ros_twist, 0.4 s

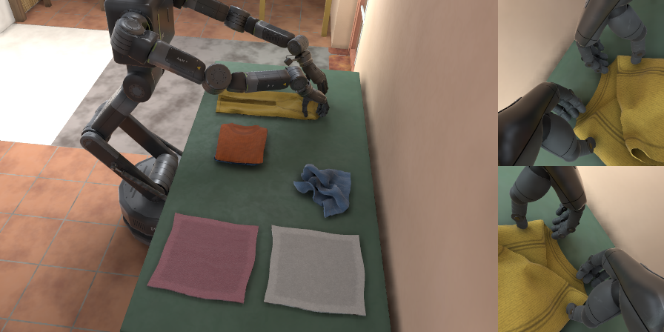R 683 -41 822, 0 0 -100, 86 51 0, 42, tips 15 19 124, 21 75 125, 4 76 125, -12 75 122, -28 78 109. L 677 85 825, 0 -1 -100, -87 49 0, 42, tips 15 -18 124, 21 -75 125, 4 -75 125, -12 -76 122, -28 -78 109. Base. Camera 600 -1527 1878, -9 73 -68, 99 14 2

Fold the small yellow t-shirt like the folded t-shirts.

right_twist: {linear: {x: 0.000, y: 0.000, z: -0.013}, angular: {x: 0.00, y: 0.00, z: 0.00}}
right_gripper: {position: 0.042}
right_thumb: {thumb_x: 0.000, thumb_y: 0.000, thumb_z: 0.000}
right_index: {index_x: 0.000, index_y: 0.000, index_z: 0.000}
right_middle: {middle_x: 0.000, middle_y: 0.000, middle_z: 0.000}
right_ring: {ring_x: 0.000, ring_y: 0.000, ring_z: 0.000}
right_little: {little_x: 0.000, little_y: 0.000, little_z: 0.000}
left_twist: {linear: {x: 0.001, y: 0.001, z: -0.014}, angular: {x: 0.00, y: 0.00, z: 0.00}}
left_gripper: {position: 0.042}
left_thumb: {thumb_x: 0.000, thumb_y: 0.000, thumb_z: 0.000}
left_index: {index_x: 0.000, index_y: 0.000, index_z: 0.000}
left_middle: {middle_x: 0.000, middle_y: 0.000, middle_z: 0.000}
left_ring: {ring_x: 0.000, ring_y: 0.000, ring_z: 0.000}
left_little: {little_x: 0.000, little_y: 0.000, little_z: 0.000}
cmd_vel: {linear: {x: 0.000, y: 0.000}, angular: {z: 0.000}}
